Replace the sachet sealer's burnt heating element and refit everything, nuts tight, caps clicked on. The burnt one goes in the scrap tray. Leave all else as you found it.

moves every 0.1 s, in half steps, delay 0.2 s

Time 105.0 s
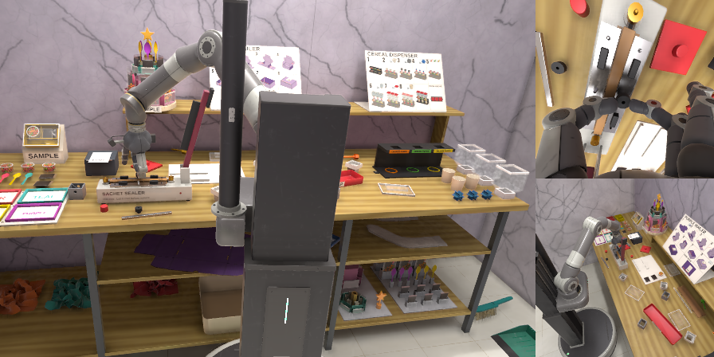C524 R390664615495600507444491582016t500477658i530606671m500517660r470606671e468542572

R502498500498406500500i500497501r500495502e532514540
R502496500498408500500
R502494500500434502500i500499500r500496502
R502494500500472502500t500509496i500496501r500496502
R500498498500494500500
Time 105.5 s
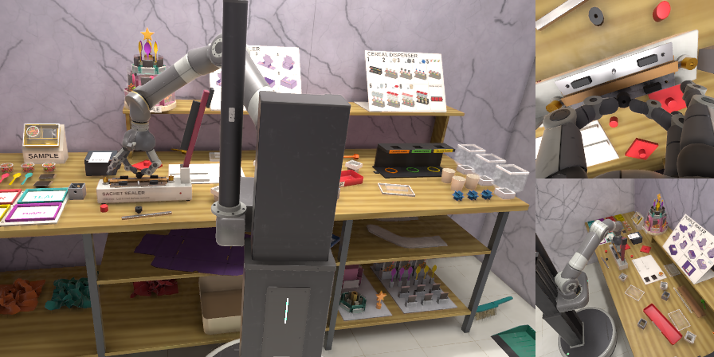C524 R391663615491600500400491503016t500478658i530599674m500517660r470598675e477545582

hold
hold
hold
R500488500
R500474500
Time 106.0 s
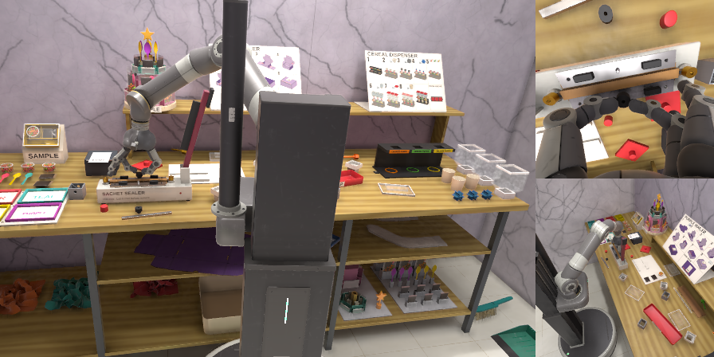C524 R391663614491600500400491501015t500478659i530595676m500516660r470595676e477546583

R500462504500508500500
R499462512500518500500
R499488526498540498500
R498520540500562498500
R495538548500574500500
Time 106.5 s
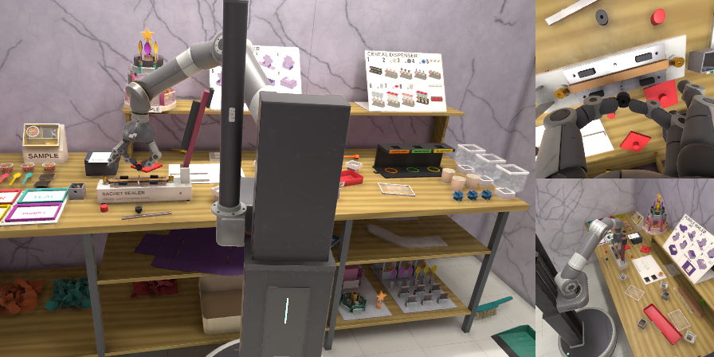C524 R390656618492600501402492518015t500478659i530595676m500516660r470595677e477543580

R494542556500574502500
R494552574502560502500
R493564584502544502500
R496572576502524502500
R498568558
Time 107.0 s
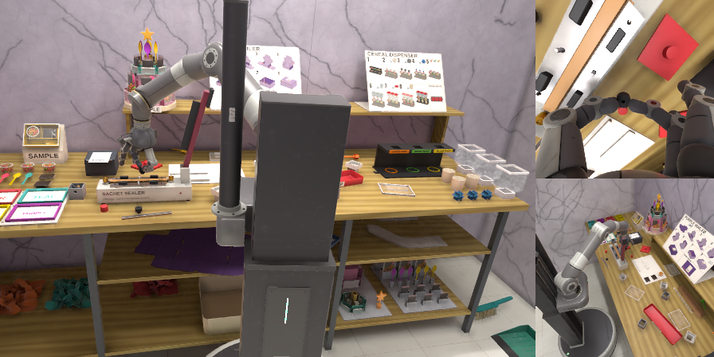C524 R389668633494600505427492568015t500478659i530595676m500516660r470595677e469552582

R497552530
R497534508
R498516498
R502504498
R502504500
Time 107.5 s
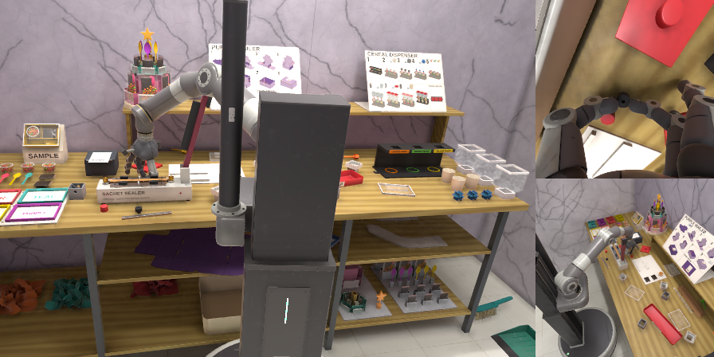C524 R388682644493600507432491573015t500478659i530595676m500516660r470595677e465568589

hold
hold
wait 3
Rt500505497m500493496
Rt500500501m500499500
Rt500498500m500501500
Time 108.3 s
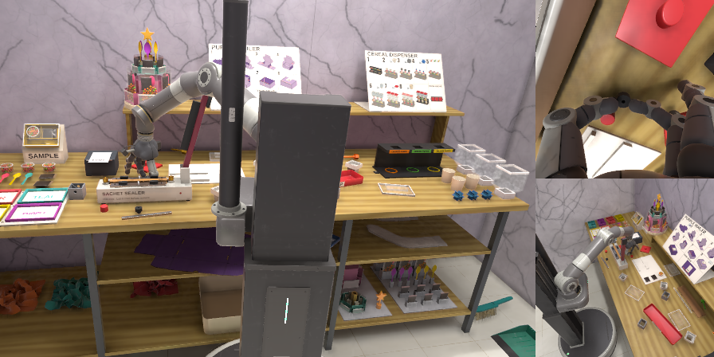C524 R388682644493600507432490573015t500478658i530595676m500516660r470595677e465568589

Rt500497500m500503500
Rt500495500m500504500
R500498498t500493500i500508496m500509500r500509496
Rt500496500i500516492m500507500r500517491
Ri500522487r500521487
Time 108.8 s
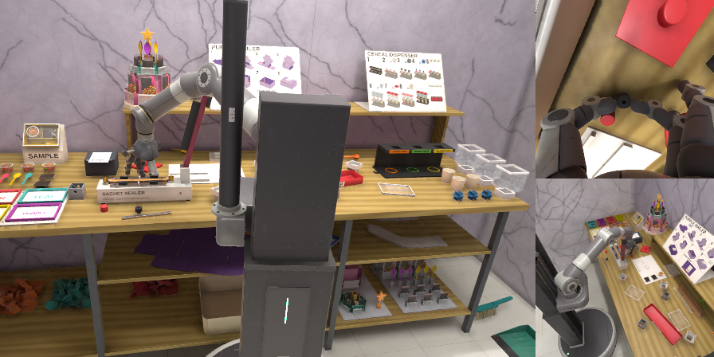C524 R388682644493600507432490573025t500473659i530597675m500521661r470597676e465568589

Ri500519488r500518487
R500500500t500501500i500513490r500512491
R500494500i500507494r500508493
R500482500
R500480500i500502498r500503498
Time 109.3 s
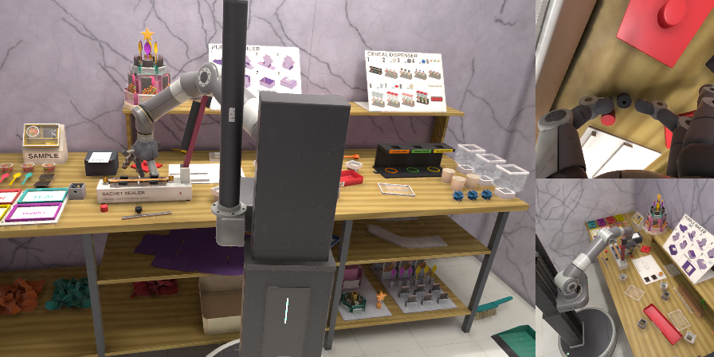C524 R388682643493600507432490573031t500472658i530621660m500526661r470621660e465568589

R500488500
Ri500501499
R500500500
hold
R500484500t500505500m500494500
R502456500500502500500
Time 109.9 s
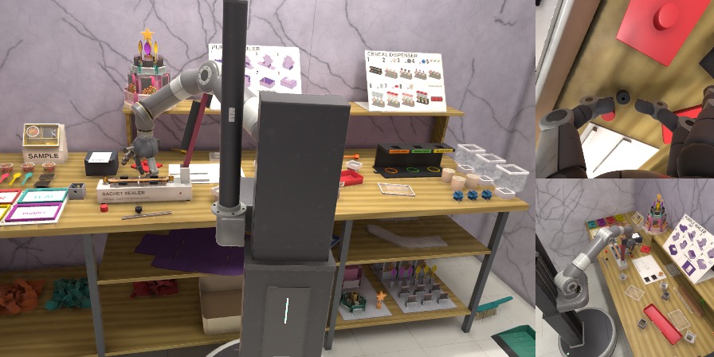C524 R388679643493600507432490573030t500472658i530624657m500526661r470624657e465566588

R501424490500504500500m500494500e515458488
R499402474500510500500t500503499m500496499e515442477
R492410447498518498500t500503500
R485434414498528498500t500499499m500498499
R483472394498536498500t500503498i500496504m500492497r500496504
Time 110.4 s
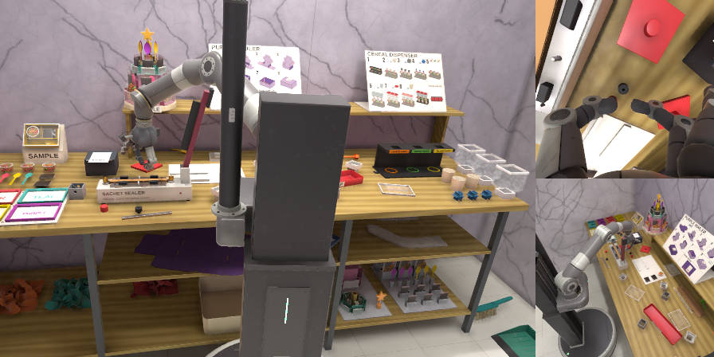C524 R388661640493599507436490577018t500477658i530624657m500519660r470624657e468553582

R486504386496540498500t500501499i500500501m500498499r500500501
R488522390496538498500t500505498i500496504m500494497r500496503
R487524402498534498500t500501501i500501499m500504502r500502498
R488520422498526500500
R493512449498518500500i500503497r500505496
